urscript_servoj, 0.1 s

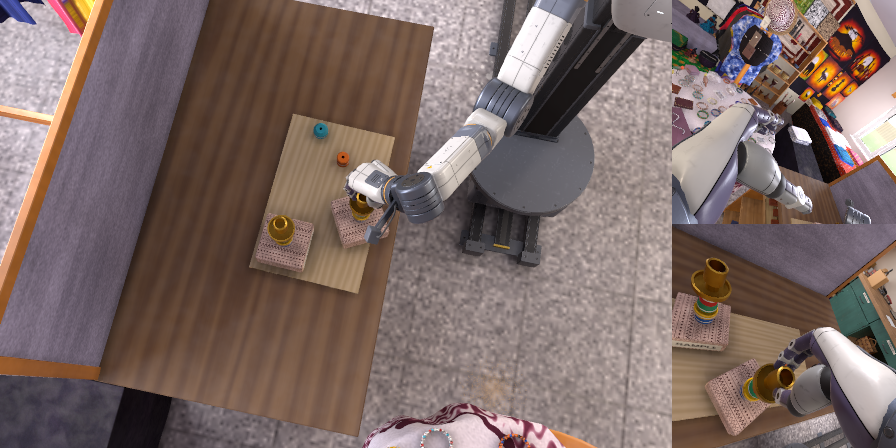R joints 48 12 24 66 -51 -110 76, 551 -544 193, 0 0 -100, -52 -86 0, 19, tips 10 30 124, 24 63 125, 6 64 125, -10 43 56, -22 42 51. L joints 52 13 -18 117 38 -74 92, 587 18 551, 25 -95 -20, -97 -26 -2, 96, tips 15 12 123, 21 -106 124, 4 -106 125, -13 -107 122, -28 -104 102. Torso joints 843. Camera 947 -542 1409, -26 -4 -96, -20 98 2
servoj([0.8387, 0.2086, 0.4175, 1.1552, -0.8878, -1.9242, 1.3292]) # right
rq_move(204) # right
set_thumb([0.010, 0.030, 0.124]) # right
set_index([0.024, 0.063, 0.125]) # right
set_middle([0.006, 0.064, 0.125]) # right
set_ring([-0.010, 0.043, 0.056]) # right
set_little([-0.022, 0.042, 0.051]) # right
servoj([0.9014, 0.2311, -0.3156, 2.0424, 0.6681, -1.3000, 1.5984]) # left
rq_move(0) # left
set_thumb([0.015, 0.012, 0.123]) # left
set_index([0.021, -0.106, 0.124]) # left
set_middle([0.004, -0.106, 0.125]) # left
set_ring([-0.013, -0.107, 0.122]) # left
set_little([-0.028, -0.104, 0.102]) # left
set_torso([0.843])

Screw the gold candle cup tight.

servoj([0.8065, 0.2073, 0.4095, 1.2064, -0.8567, -1.8879, 1.2510]) # right
rq_move(243) # right
set_thumb([0.024, 0.063, 0.110]) # right
set_index([0.021, 0.046, 0.118]) # right
set_middle([0.005, 0.048, 0.119]) # right
set_little([-0.021, 0.042, 0.050]) # right
servoj([0.9017, 0.2300, -0.3168, 2.0361, 0.6684, -1.2965, 1.5955]) # left
